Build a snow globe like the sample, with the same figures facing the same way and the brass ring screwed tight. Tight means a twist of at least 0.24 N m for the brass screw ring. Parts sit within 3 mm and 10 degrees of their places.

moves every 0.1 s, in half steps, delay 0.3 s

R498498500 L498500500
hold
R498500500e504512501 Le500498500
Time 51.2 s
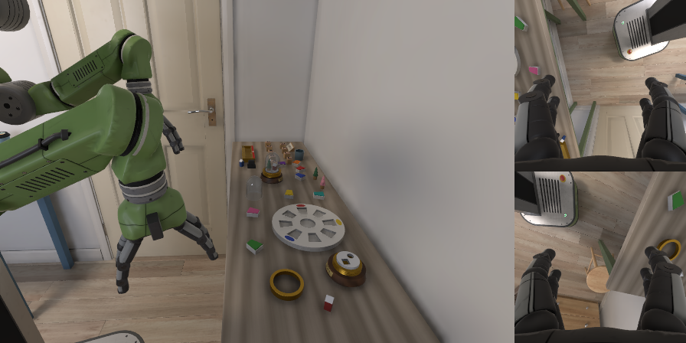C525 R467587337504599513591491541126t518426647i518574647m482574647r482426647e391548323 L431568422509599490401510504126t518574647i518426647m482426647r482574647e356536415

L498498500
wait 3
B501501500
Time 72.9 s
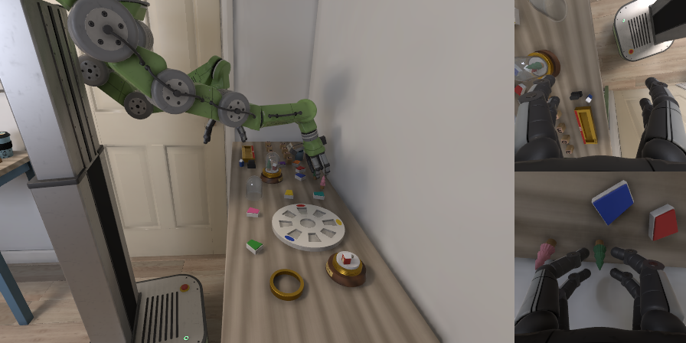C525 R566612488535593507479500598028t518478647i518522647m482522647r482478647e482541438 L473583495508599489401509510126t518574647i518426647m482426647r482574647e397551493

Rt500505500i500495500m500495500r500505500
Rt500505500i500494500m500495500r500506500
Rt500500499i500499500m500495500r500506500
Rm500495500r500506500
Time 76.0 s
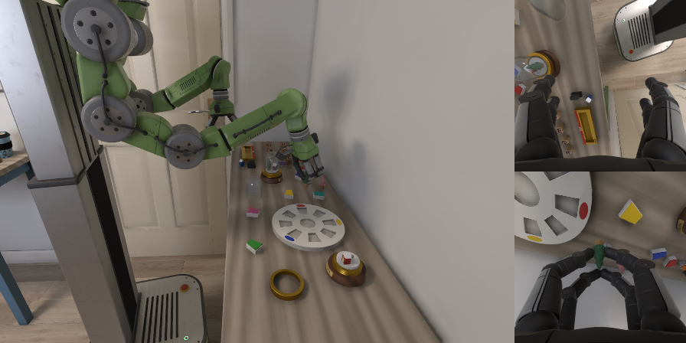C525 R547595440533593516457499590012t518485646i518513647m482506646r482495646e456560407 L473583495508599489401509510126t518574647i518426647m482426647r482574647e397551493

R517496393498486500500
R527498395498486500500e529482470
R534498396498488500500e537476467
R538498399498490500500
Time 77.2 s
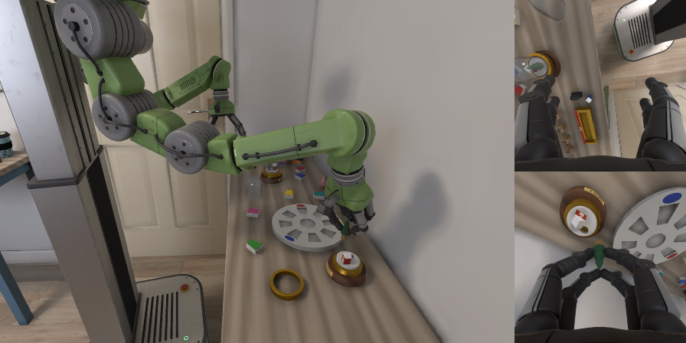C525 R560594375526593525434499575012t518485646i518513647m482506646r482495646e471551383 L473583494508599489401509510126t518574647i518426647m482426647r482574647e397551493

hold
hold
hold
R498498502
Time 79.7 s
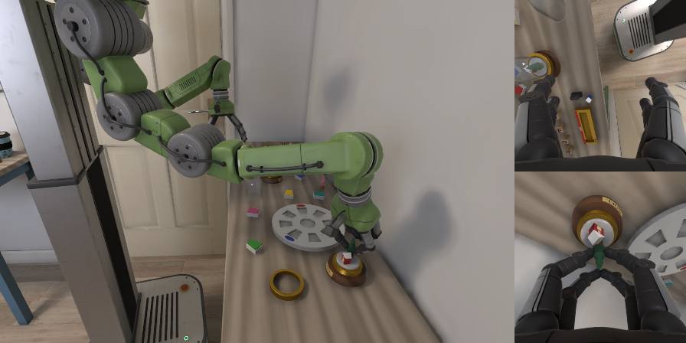C525 R562603371527593524433500574012t518485646i518513647m482506646r482495646e472552382 L473583494508599489401509510126t518574647i518426647m482426647r482574647e397551493

hold
Rt500505498i500493497m500494497r500506497 L514500504502498498500
R498496502t500501500i500499500m500499500r500501500 L535500508503496496500
Rt500499500i500501500m500501500r500499500 L559498513505494493500
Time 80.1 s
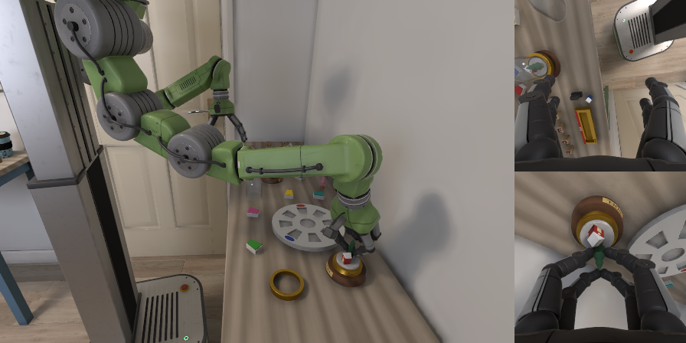C525 R562603371527593524433500574012t518485646i518513647m482506646r482495646e472552382 L473583494508599489401509510126t518574647i518426647m482426647r482574647e397551493

R498492500t500498500i500502500m500502500r500498500 L572498521507494491500
R498478500t500498500i500502500m500502500r500498500 L575500538508492489500
R498460502500498500500t500497500i500503500m500503500r500497500 L571500554508490487500
R496446501498494500500t500492500i500508500m500513500r500487500 L567498565510490487500
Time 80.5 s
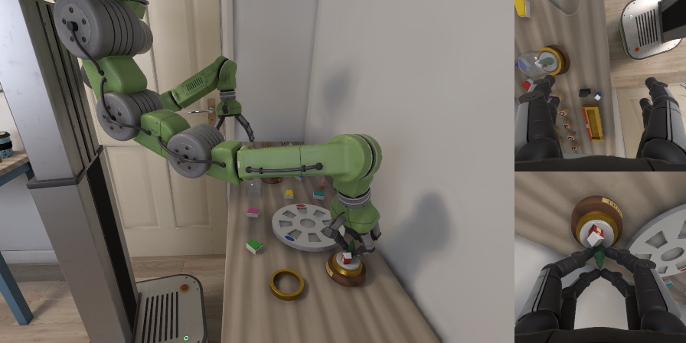C525 R562603371527593524433500574015t518483647i518514647m482508646r482493646e472552382 L484583497512599493401513507126t518574647i518426647m482426647r482574647e407553494

R493438505496488497500t500487500i500513500m500519500r500481500 L562498570510492487500
R478450527491476495500t500483500i500517500m500522501r500477501 L561500574508492487500
R460468550483460491500t500482500i500518500m500522501r500478501 L560500572508490487500
R444482570478442488500t500484500i500517500m500519500r500481500 L553500565508492489500
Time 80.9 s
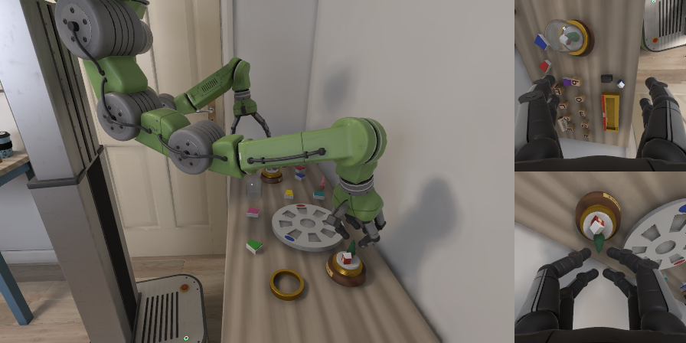C525 R562594371527593524431501572025t518478647i518519647m482514646r482486646e473550381 L498583507519598500402519502126t518574647i518426647m482426647r482574647e416555496

R437492579474432486500t500491500 L544500555508494489500
R432498585474430486500t500498500 L532500543505494491500
R432500585476432488500 L520498527
R432502586475434490500 L508498513503498496500
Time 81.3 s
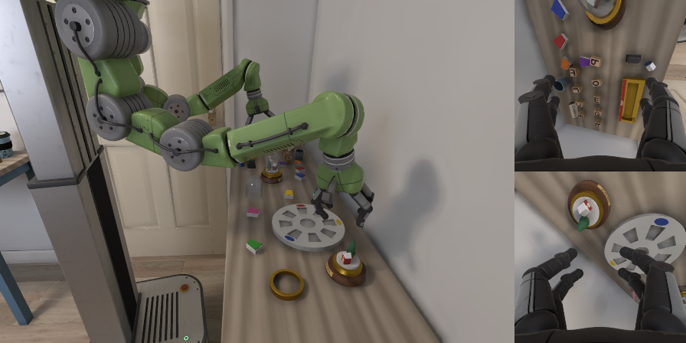C525 R552588385526594519409518538069t518456647i518541647m482540647r482460647e463552389 L513584523527596507404527497126t518574647i518426647m482426647r482574647e428556501

R432502586475434490500
R430502586477434492500
R430502584477436494500
R432502585477436494500
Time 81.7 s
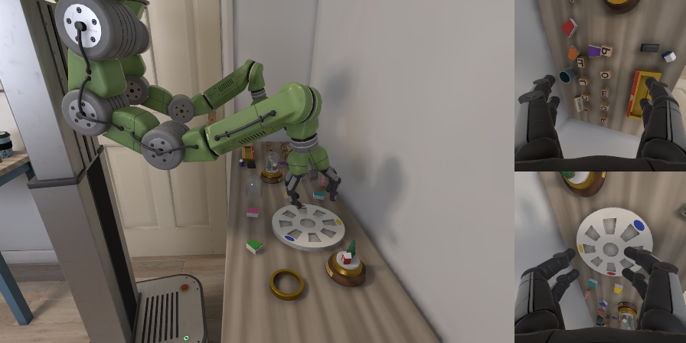C525 R538589403526595514405528487070t518457647i518543647m482543646r482457646e449555397 L516584526529595509405530495126t518574647i518426647m482426647r482574647e430556502

R434502585477436494500
R432502585478436497500
R432502585478434497500
R432502585476432496500
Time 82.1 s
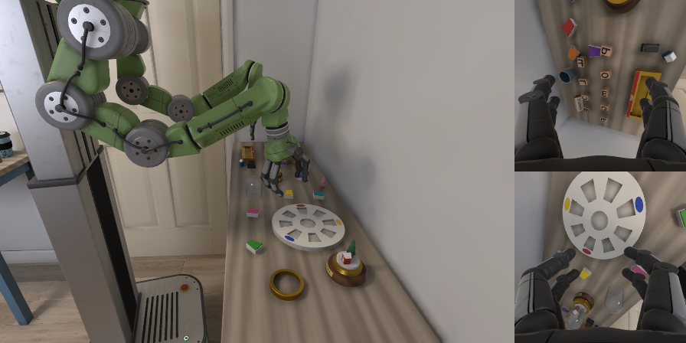C525 R524589421526596508424525440070t518457647i518543647m482543646r482457646e437555400 L516584526529595509405530495126t518574647i518426647m482426647r482574647e430556502

R434502583476432498500
R440506574478434501500
R448510563480438501500e499502508
R463516545486456500500e501510506 Le498494500
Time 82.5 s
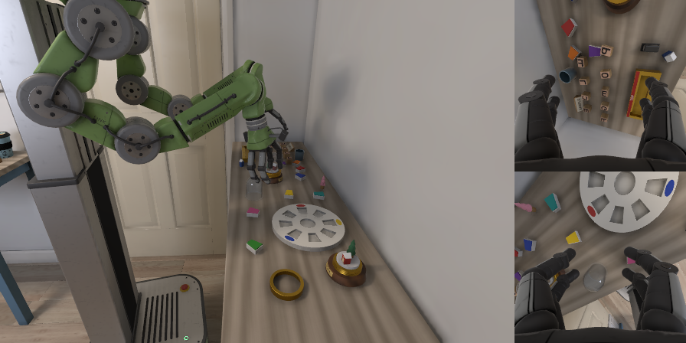C525 R512590437525597503458514410070t518457647i518543647m482543646r482457646e432554401 L516584526529595509405530495126t518574647i518426647m482426647r482574647e430556502

R475518530492474501500
R486512514498488502500
R493506503500496500500
hold
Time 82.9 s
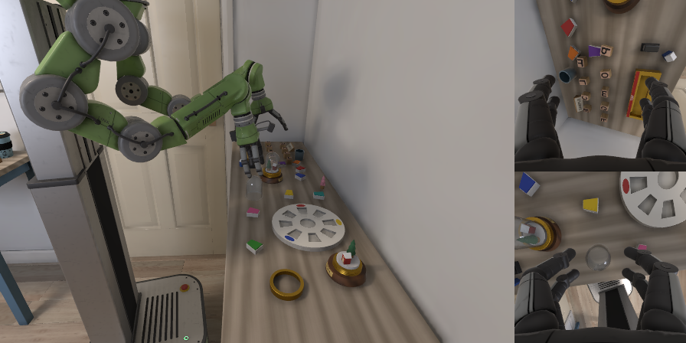C525 R502593450524597499496500400070t518457647i518543647m482543646r482457646e431554402 L516583527530595509405530496126t518574647i518426647m482426647r482574647e430556502

hold
hold
hold
hold
hold
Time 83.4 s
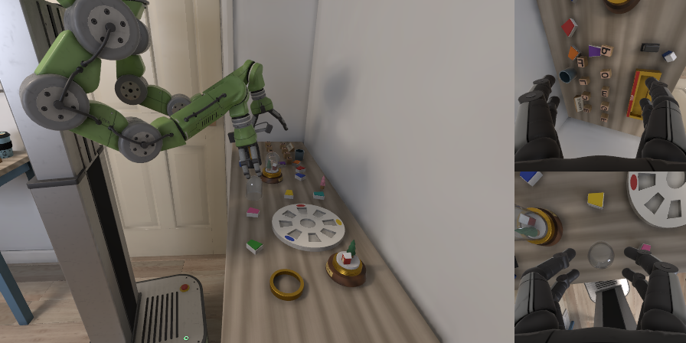C525 R501594451524597500498500400070t518457647i518543647m482543646r482457646e430554402 L516584526530595509405530495126t518574647i518426647m482426647r482574647e430556502

hold
R501500496 L496498497
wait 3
R500512498t500505500i500496500m500495500r500504500
R500526498t500504500i500495500m500494500r500506500
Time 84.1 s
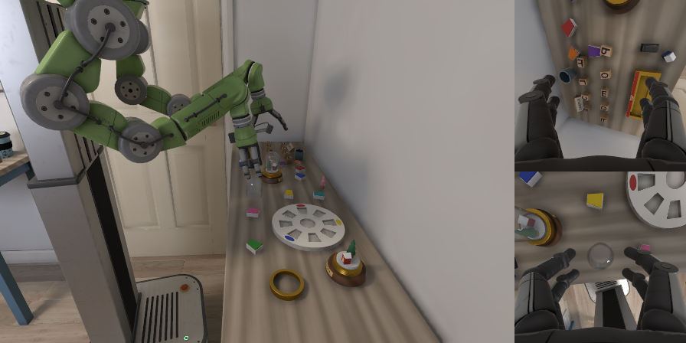C525 R502594451524597500498500400070t518457647i518543647m482543646r482457646e430554402 L516584526530595509405530495126t518574647i518426647m482426647r482574647e429556502

R500534498t500502500i500498500m500498500r500502500
R498536498t500502500i500498500m500498500r500502500
R498538498t500501500
R498538498
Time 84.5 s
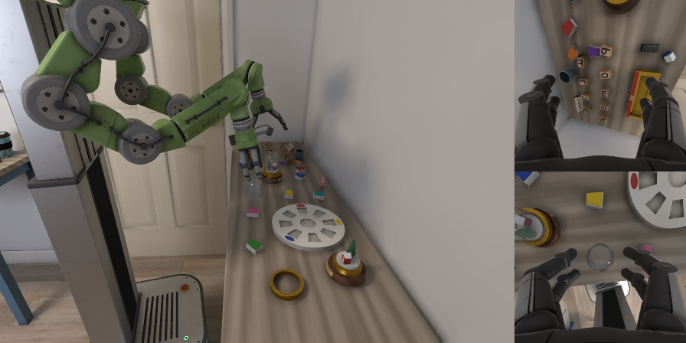C525 R502598450524597500498500400063t518460647i518540647m482539646r482461646e430556402 L516584526530595509405530495126t518574647i518426647m482426647r482574647e429556502

R498530498
R498520500
R498510500
hold
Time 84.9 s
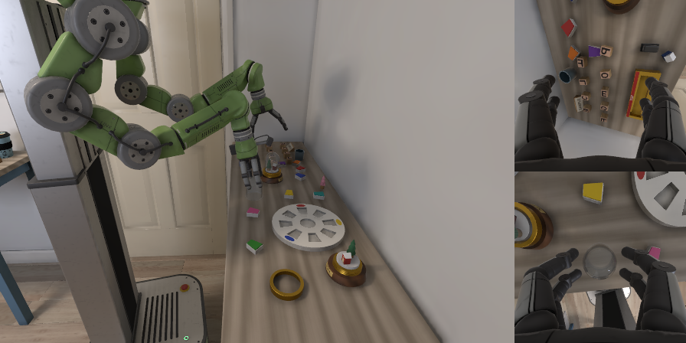C525 R502605450524597499498500400062t518461647i518539647m482538646r482461646e429559401 L516584526530595509405530495126t518574647i518426647m482426647r482574647e429556502

hold
hold
hold
Rt500505500i500495500m500495500r500505500
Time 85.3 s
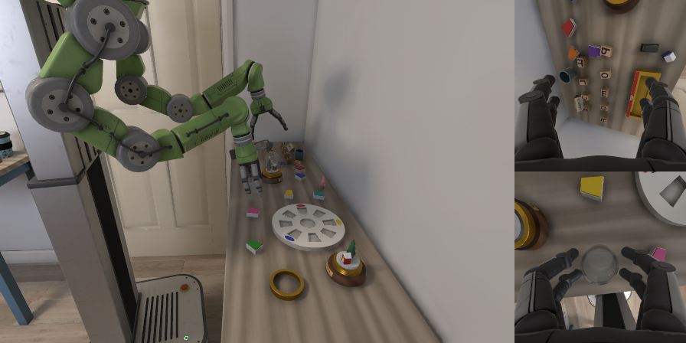C525 R502608450524597500498500400062t518461647i518539647m482538646r482461646e429560401 L516584526530595509405530495126t518574647i518426647m482426647r482574647e429556502

hold
Rt500505500i500495500m500495500r500505500
Rt500505500i500494500m500495500r500505500
Rt500505500i500494500m500495500r500505500
Rt500505500i500494500m500495500r500505500
Rt500506500i500494500m500499500r500501500
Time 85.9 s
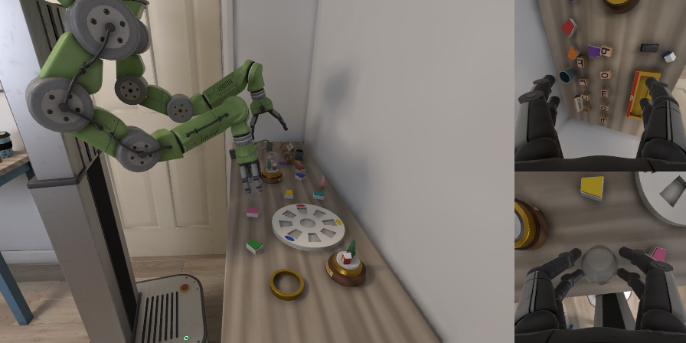C525 R502608450524597500498500400052t518466647i518534647m482534647r482466647e429560401 L516584526530595509405530495126t518574647i518426647m482426647r482574647e429556502

Rt500501500i500498500r500499500
Rt500504499i500493498m500494499r500506499
Rt500508497i500487496m500487497r500513497
Rt500512497i500483495m500483496r500518496
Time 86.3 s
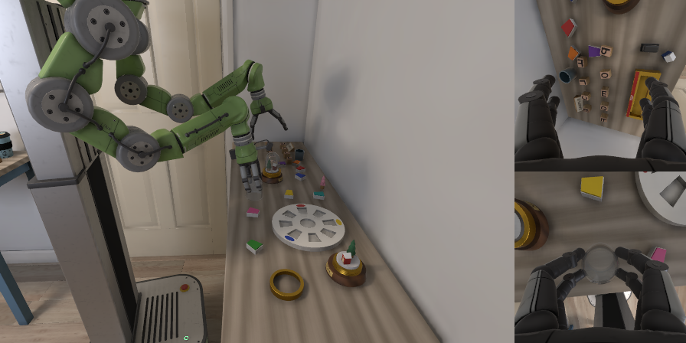C525 R502608450524597500498500400040t518472647i518528647m482530646r482470646e429560401 L516584526530595509405530495126t518574647i518426647m482426647r482574647e429556502

Rt500511497r500516496
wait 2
R498478500
R498456500
R498440500500502500500
R498432500
R500418500500506500500
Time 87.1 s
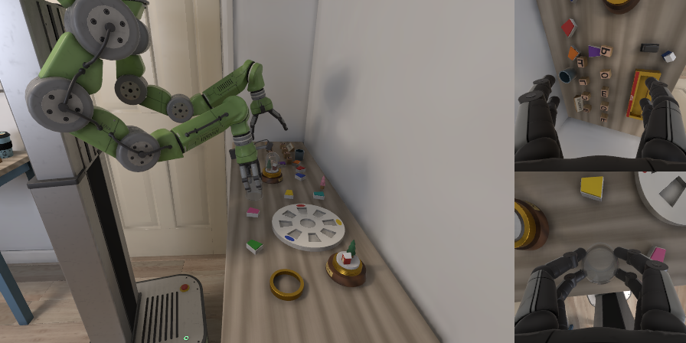C525 R502605450524597500498500400038t519473646i518527646m482529646r482471646e429558401 L516584526529595509405530495126t518574647i518426647m482426647r482574647e429556502

R501408494500512500500e522468518 Le502502500
R514408474498516502500e527478518
R532420450498518502500e530480515 Le502504500
R547446430500520500500
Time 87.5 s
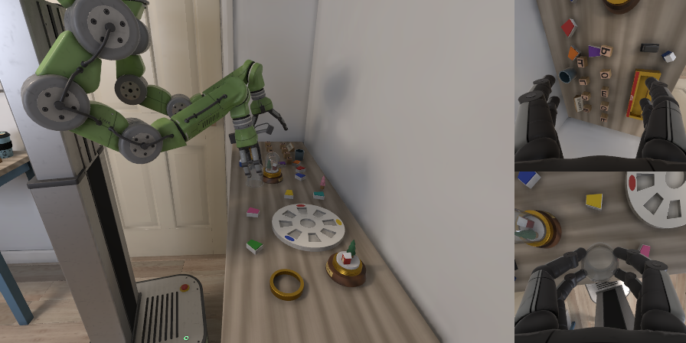C525 R502592450525597499496500400038t519473646i518527646m482528646r482471646e431554403 L516584526530595509405530495126t518574647i518426647m482426647r482574647e429556502

R558472416500520500500e527494498
R561488406500518500500e529506496 Le502498500
R561496406498516500500
R561498408498516500500
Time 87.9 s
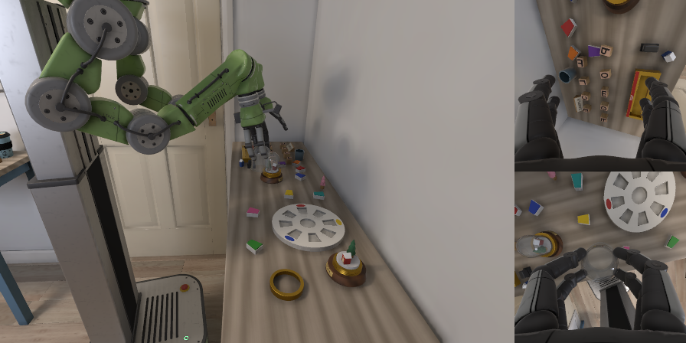C525 R510575439524597496482500402038t519473646i518527646m482528646r482471646e437549405 L516584526530595509405530495126t518574647i518426647m482426647r482574647e430557502

R561500408498516500500
R561500408498516498500 L498498500
R559500408498516498500
R559500408498514498500
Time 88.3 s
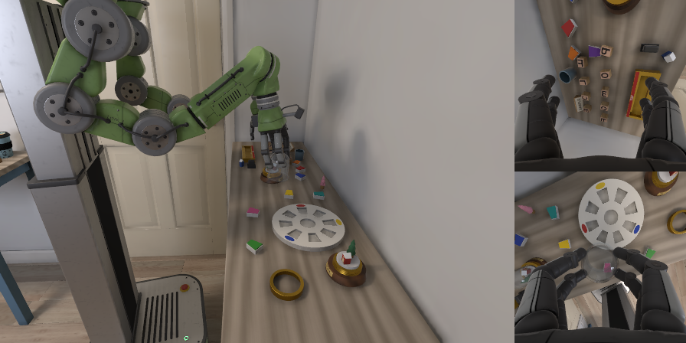C525 R523574419522597493470500405038t519473646i518527646m482528646r482471646e445549403 L516584526530595509405530496126t518574647i518426647m482426647r482574647e430556502

R561498408498514498500
R561498408498516498500
R561498408500516498500
R561502408500516498500
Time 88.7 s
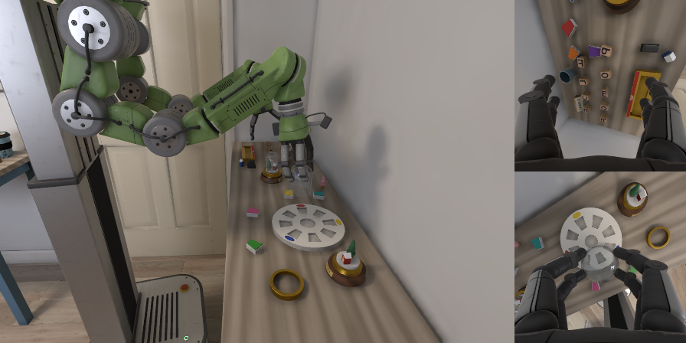C525 R534575401522597491461500408038t519473646i518527646m482528646r482471646e452549400 L516584526530595509405530496126t518574647i518426647m482426647r482574647e430556502

R561506410498516498500
R555518418498518498500
R547532430498516498500
R529540456498512498500
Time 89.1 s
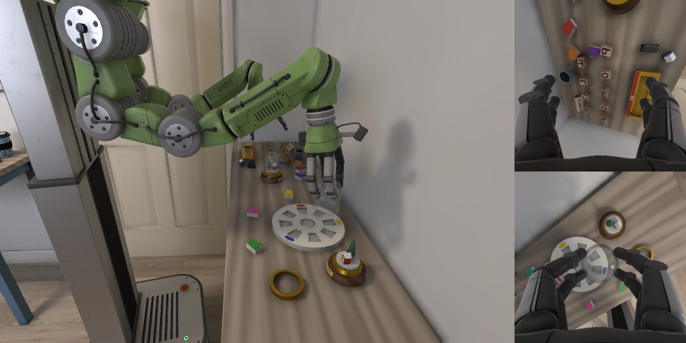C525 R547575381520597489450500413038t519473646i518527646m482528646r482471646e464546394 L516583526530595509405530496126t518574647i518426647m482426647r482574647e430556502

R513536482498508498500
R502522498
hold
hold
